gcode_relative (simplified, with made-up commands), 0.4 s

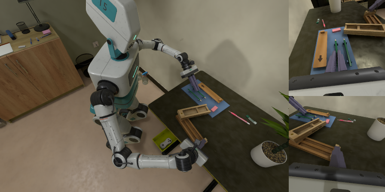R 601 -248 55, 49 66 -57, 81 -59 0, 0. L 566 158 39, 57 -55 -61, -69 -72 0, 7. Base. Camera 358 -596 855, -16 59 -79, 97 23 -2

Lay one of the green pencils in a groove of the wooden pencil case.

T1 G91 G1 X0.0 Y0.0 Z0.0 A0.0 B0.0 C0.0 S0.2
T2 G91 G1 X-9.2 Y-17.5 Z31.9 A0.0 B-0.1 C-0.5 S0.0
